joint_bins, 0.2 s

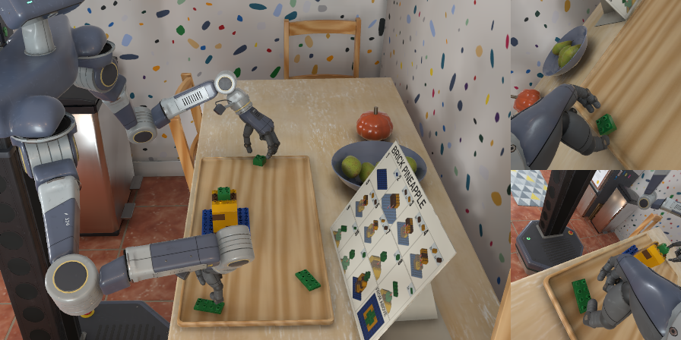R joints 65 64 -83 80 99 -102 -104, 397 -290 791, 1 1 -100, -50 86 0, 22, tips 17 21 107, 17 72 108, 6 43 74, -10 40 66, -22 39 60. L joints 61 37 -49 90 47 -80 -28, 518 320 790, 0 0 -100, -91 42 0, 51, tips 15 -14 124, 24 -79 125, 6 -79 125, -10 -40 66, -21 -39 60. Torso joints 494. Base. Camera 512 -1270 1734, 0 84 -54, 100 -1 -2

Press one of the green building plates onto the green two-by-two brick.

127 128 128 127 128 127 126 57 128 128 128 128 128 128 128 128 128 128 128 128 128 128 128 128 128 128 128 128 128 128 134 128 128 128 128 128 128 128 128 128 128 128 128 128 128 128 128 128 128 128
